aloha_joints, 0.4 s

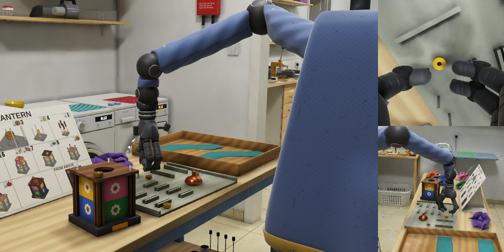R joints 112 32 -126 98 -64 16 4, 804 -216 48, -1 0 -100, -86 50 1, 26, tips 0 -25 158, 15 24 160, -15 24 160. Torso joints 627. Camera -242 975 506, 58 -79 -19, -80 -59 2
[1.961, 0.555, -2.202, 1.714, -1.119, 0.276, 0.070, 0.17, 0.000, -0.025, 0.158, 0.015, 0.024, 0.160, -0.015, 0.024, 0.160, 0.627]

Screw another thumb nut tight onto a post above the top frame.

[1.952, 0.556, -2.209, 1.710, -1.113, 0.258, 0.057, 0.17, 0.000, -0.025, 0.158, 0.015, 0.024, 0.160, -0.015, 0.024, 0.160, 0.627]
